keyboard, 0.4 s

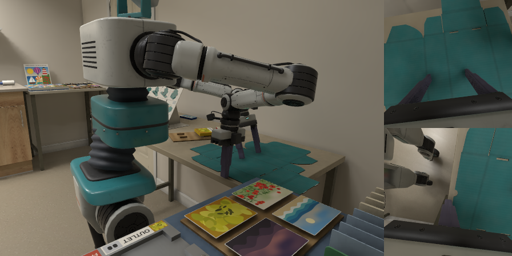R 127 400 880, -5 100 -5, 76 7 65, 0. L 266 397 1096, 23 94 -26, -75 0 -66, 108. Base. Camera 415, 1 26 97, 100 -2 0

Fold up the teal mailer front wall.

R> d6 f2 w5 i1 l1
